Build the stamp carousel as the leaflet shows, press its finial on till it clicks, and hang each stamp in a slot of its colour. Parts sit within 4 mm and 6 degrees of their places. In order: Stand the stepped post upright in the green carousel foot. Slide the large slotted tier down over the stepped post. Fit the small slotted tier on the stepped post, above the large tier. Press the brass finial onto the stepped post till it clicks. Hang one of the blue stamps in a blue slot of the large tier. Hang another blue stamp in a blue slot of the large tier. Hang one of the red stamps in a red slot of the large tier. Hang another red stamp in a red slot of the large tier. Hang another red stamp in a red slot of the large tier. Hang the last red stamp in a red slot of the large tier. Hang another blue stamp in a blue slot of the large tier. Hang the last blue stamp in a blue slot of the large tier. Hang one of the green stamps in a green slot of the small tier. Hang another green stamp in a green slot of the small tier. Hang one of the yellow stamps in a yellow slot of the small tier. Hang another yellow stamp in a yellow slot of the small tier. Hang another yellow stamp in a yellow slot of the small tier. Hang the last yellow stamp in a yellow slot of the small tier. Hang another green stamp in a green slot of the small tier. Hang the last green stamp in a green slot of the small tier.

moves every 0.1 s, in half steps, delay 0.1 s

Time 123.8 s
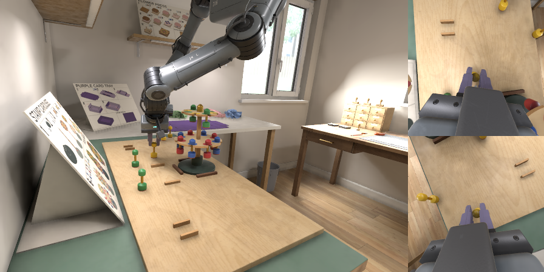C515 R453563514513585449403500475019e462456606 L453564457486585551597500526019e528470409

R536450456500506500500 L503446465499504498500
R550454441500508500500 L507442451499508498500
R558456432500508500500 L510440442500510500500
R561456429500508500500 L515440436500510500500
R561456429500508500500 L524442439500510500500
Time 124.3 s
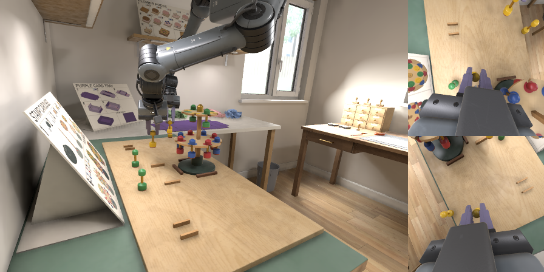C515 R465550500510585448402500481019e466459605 L455548445489585551598500520019e531464397

R561458429500510500500 L534444442500510500500e527468449
R561458429500510500500 L547448444502510499500e533460441
R563458429500508500500 L554450446502510499500e538450437
R561456429500508500500 L557452449500510500500e540444438
R561456429500508500500 L559452455499510498500e543446446
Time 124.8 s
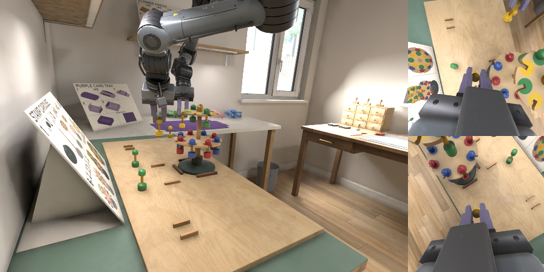C515 R482538481506585448401500489019e475470595 L467533430494585552599501511019e541452381

R561458429500508500500 L566460463501510497500e549454456
R559456430498510501500 L573468473502508499500e554454461
R558458432498510501500e515530438 L577478483500508500500e559460470
R553464438500508500500e501526434 L571486493500508500500
R536474456e494518445 L552492497502506499500
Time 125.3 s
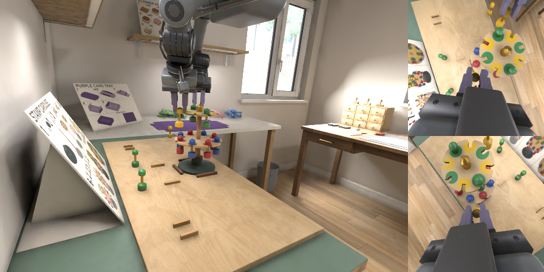C515 R498527462501585447400500498019e482479578 L486524422499585552600500502019e556441372

R523482473500502500500 L532496500502504499500
R509492489 L513498500
R503498497
R500500500 L500500500
hold
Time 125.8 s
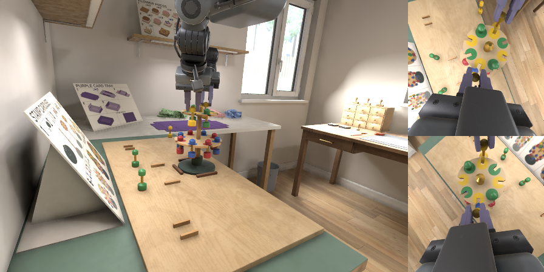C515 R503523456501585447400500499019e481481573 L492523422500585553600500500019e560440371

R499500498500502500508 L501500502500500500508
R497500492 L503502508
R497502484 L504504513
R495504478497500499500 L505504522499500498500
R494504475 L506504525
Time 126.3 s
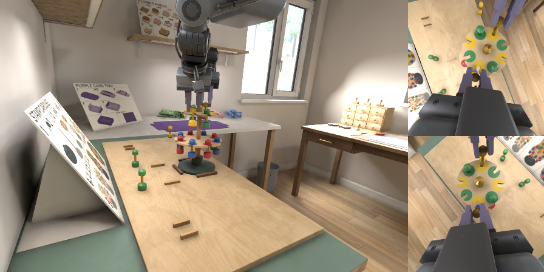C515 R502524453500584446400500500020e482481571 L493524424501585553600499500020e560441372

R492504477 L506504525
R495504478 L504506520
R497504486 L503504514
R497504492 L503502509
L502502506
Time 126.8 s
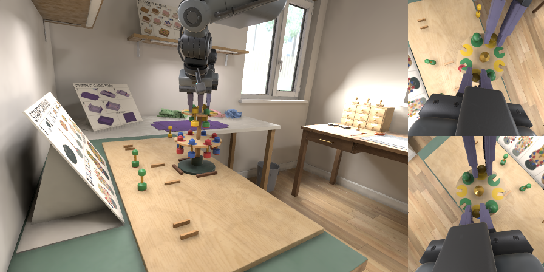C515 R501525449501584446400501500020e484482567 L494525429501585553600499500020e560442372

R499500498
hold
hold
R500500500500502500510 L500500500500500500510
R500500500500502500505 L500500500500500500505
hold
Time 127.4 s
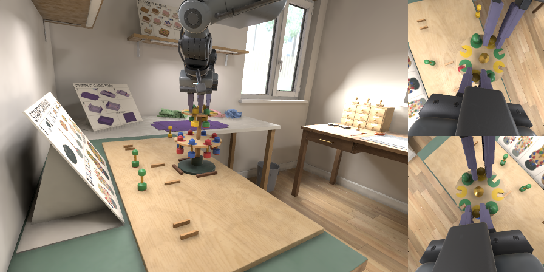C515 R501525448500584446400501501020e484482567 L494525430501585553600499500020e560443373

hold
hold
hold
R501498502 L499498498
R500492506 L501492496
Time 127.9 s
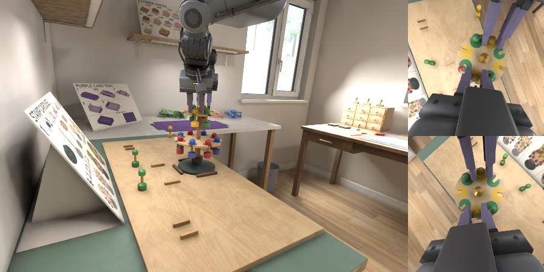C515 R501525448500584446400501501025e484482567 L494525430501585553600499500025e560442372

R499484511 L499484492
R497472522500498500500 L499474485
R492466534500496500500 L499464485500498500500
R483482550500492500500 L499466509500492500500
R473504564500486500500 L499476540500488500500
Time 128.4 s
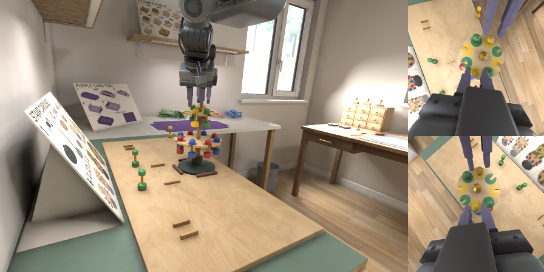C515 R499519455501584446400501498025e486481576 L494518427500585552600499502025e562439371

R461522580500482500500 L501490571500484500500
R455534587500480500500 L499498591500478500500
R454540589502478499500 L497500600500476500500
R454540589503476501500 L498500602500478500500
R453540587500476500500 L497504600501478502500
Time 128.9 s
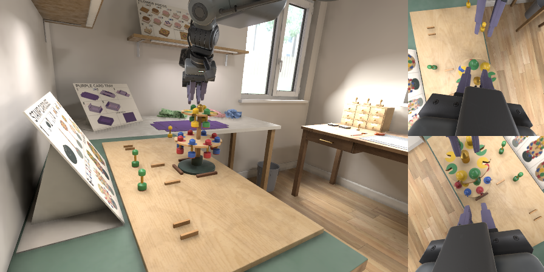C515 R488526477511584447402500480025e489473594 L494516449490585551598499520025e561447375

R453540587500478500500 L498512596501476502500
R453538587502478499500 L500528589500476500500
R453538587502476499500 L498544583500478500500
R453538587500476500500 L496556577501478502500
R453540587500478500500 L499564574501476502500e516548554
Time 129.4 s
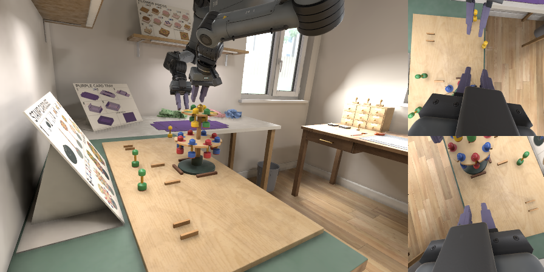C515 R475537501522585451409500459025e476460608 L493524474479585548591500541025e561462388

R453540587500478500500 L501568571500476500500e517544558
R451538588500478500500 L498568570500478500500e519544563
R451538588500478500500 L499570572501478502500e518542566
R453538587501478502500 L501570571499478503500e511540566
R454536585501478502500 L499564566499478503500e503534566
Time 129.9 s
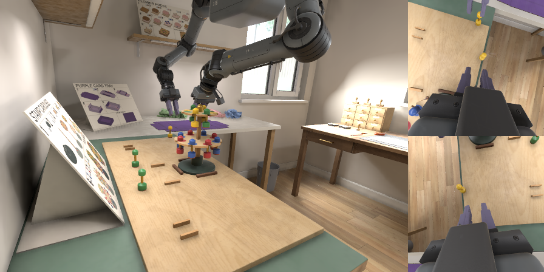C515 R462548526532584457419500441025e467451614 L493543494469585543580499560025e564474406

R459534579500480500500 L499558559499480503500e498530564
R468526557500486500500 L499544542498486501500
R482518535502490499500 L500528525500490500500
R492508515 L499512511
hold
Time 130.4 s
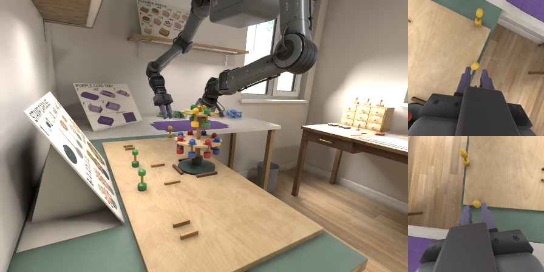C515 R453555542538585462429500430025e463449613 L493555507463585537571499571025e564479417

R500500500
L499502498
R499502498500500500509 L500502500500500500509
R503508495 L496508501
R508516491501500502500 L492516507
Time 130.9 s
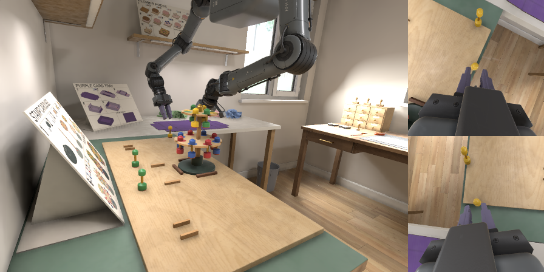C515 R454555541538585462429500430025e463450612 L493556507463585537571500571025e564479418

R513526487 L487528511501500502500
R518536484 L484536514
R517538482 L484538514
R514534485 L484532514
R509524489 L489524510
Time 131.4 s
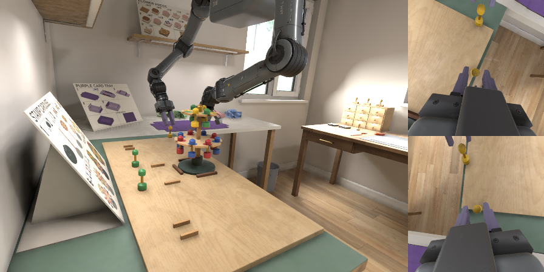C515 R457564537537585462429500430034e465456608 L488565511462585538571500571034e559482424

R508516491 L494516506
R505508496 L497508503
hold
hold
hold
R500500500498500501466 L500500500500500500466
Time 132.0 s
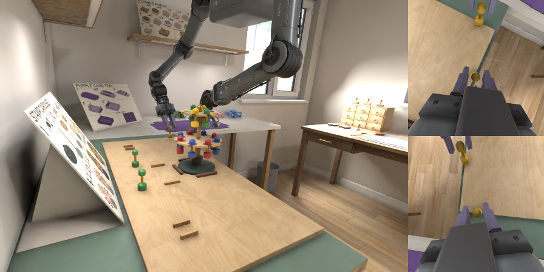C515 R458566536537585463429500430034e466458606 L487567512462585538571500571034e558482426

hold
R500500500500500500500
R500500500
hold
hold
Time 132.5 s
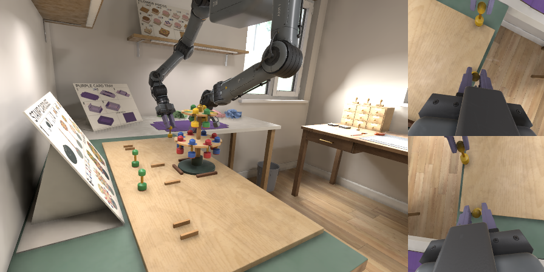C515 R458566536537585462429499430020e466458606 L487567512462585538571500571020e558482426

hold
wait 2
R500494500 L500494500
R500486500 L500484500
R500474500 L500474500
R500468500 L500470500
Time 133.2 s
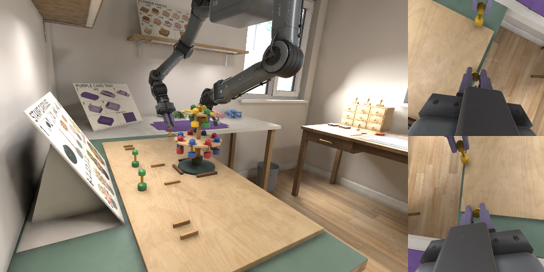C515 R459563536537585462429499430019e466456608 L487563512462585538571500571019e559482425

R498474501 L500474500
R500482500 L500482500
R502490499 L500490500
hold
hold
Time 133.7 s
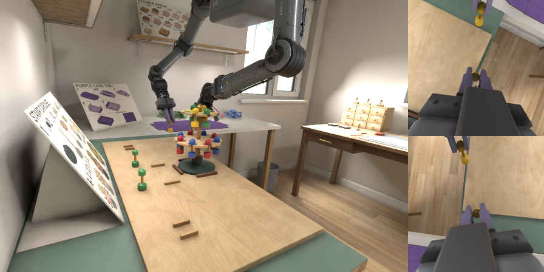C515 R459559536537585462429499430019e465453610 L487559512462585538571500571019e560481423

hold
B497504500
B490514500
B480526500
B473534500
B472537500
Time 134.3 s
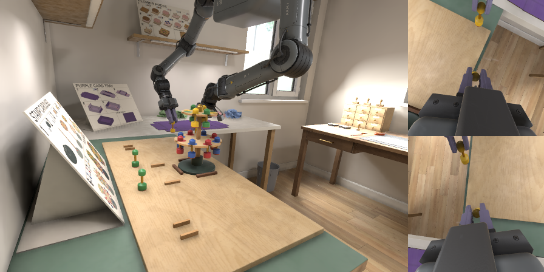C515 R467559533537585462429499430019e477454606 L496559508463585538571500571019e571481419

B475532500
B483521499
B493508499
hold
hold
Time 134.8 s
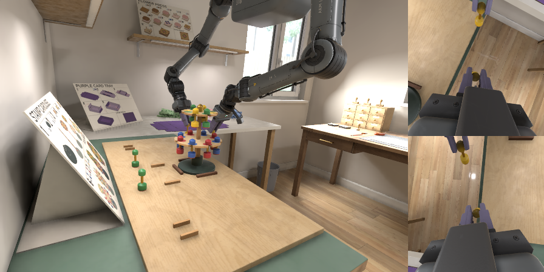C515 R482559527537585462429499430019e489453601 L511559502462585538571500570019e583481414

hold
hold
hold
R499498498 L499500498
R501494489 L503494491
R500486475500498500500 L506488479500498500500
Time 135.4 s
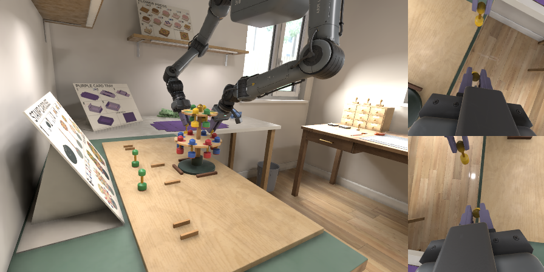C515 R481559527537585462429499430019e488454601 L510559502463585538571500570019e583481414

R499474452500494500500 L509478459500496500500
R498462431500492500500 L515470442500494500500
R497454417500492500500 L520464428500492500500
R499452414500492500500 L520460422500492500500
R499450414500492500500 L520458422500492500500
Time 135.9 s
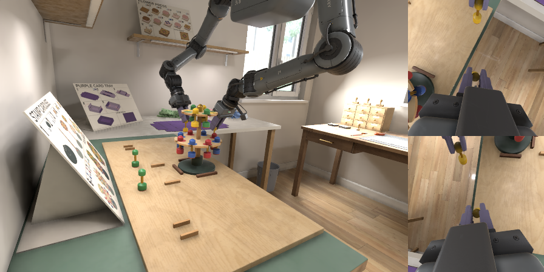C515 R481549510539585464433499426019e483459593 L514551488461585536567500574019e592475400

R498450412502492499500 L520458422500492500500
R498452412502492499500e451514434 L520460422500492500500e534454438
R498454412499492498500e434496434 L520460420500492500500e530450439
R496458413499492498500e430488429 L518458420500492500500e534446442
R499464408500492500500e433488419 L520458422500492500500e532442445
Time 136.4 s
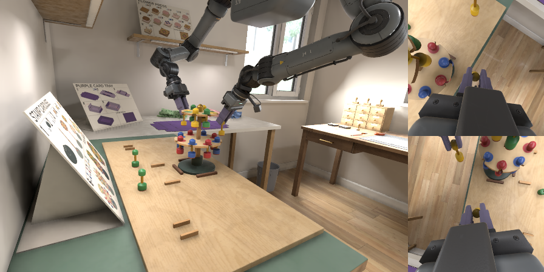C515 R481536486542585468439500421019e469461575 L520540466458585532561500579019e602462384

R498468406500492500500e441488410 L522460421500490500500
R497470404500492500500e445482404 L518460422500492500500
R497474404500492500500e454480401 L504462425500492500500
R497474404500492500500e463478401 L489464430500492500500
R497474410500492500500e470476404 L472470442500492500500
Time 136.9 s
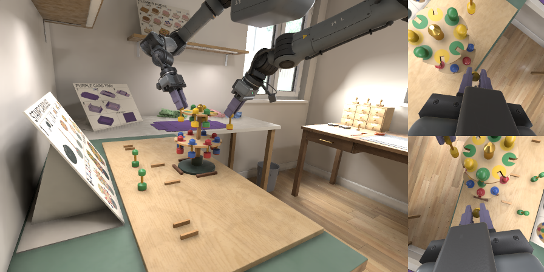C515 R480529462544585471444500417019e457458554 L524529446456585529555500583019e608448373

R498476418500492500500e484482413 L461478452500494500500
R497484442500494500500e494490437 L464486468500496500500
R501490464e498494463 L477490480
R501496485 L487496494500498500500
hold
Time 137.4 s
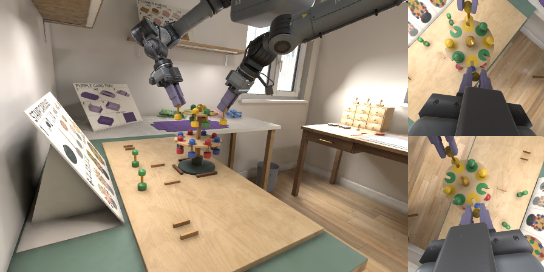C515 R480523443545585474449500414019e453453533 L516523435454585527551500586019e605443368

R500500500
L502500499
hold
hold
R499500503
